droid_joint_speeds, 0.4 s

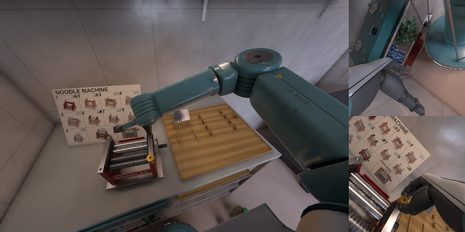R joints 106 15 -105 108 56 -81 102, 494 -15 972, 0 0 -100, 100 -5 0, 21, tips 14 28 125, 25 64 127, 7 64 127. L joints -55 20 0 110 0 -35 1, 25 336 610, -38 27 -89, -88 21 44, 96, tips 15 12 123, 21 -106 124, 4 -106 125. Torso joints 300. Base. Head -17 43. Camera 150 -25 1360, 69 -22 -69, -30 -95 0

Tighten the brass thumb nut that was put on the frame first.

[0.00, 0.01, 0.00, 0.00, 0.01, 0.01, -0.02, 0.96, 0.010, 0.059, -0.029, -0.008, -0.021, -0.015, -0.003, -0.019, -0.017, 0.00, 0.00, 0.00, 0.00, 0.00, 0.00, 0.00, 0.00, 0.000, 0.000, 0.000, 0.000, 0.000, 0.000, 0.000, 0.000, 0.000, 0.000, 0.000, 0.000, 0.000, 0.00, 0.00]
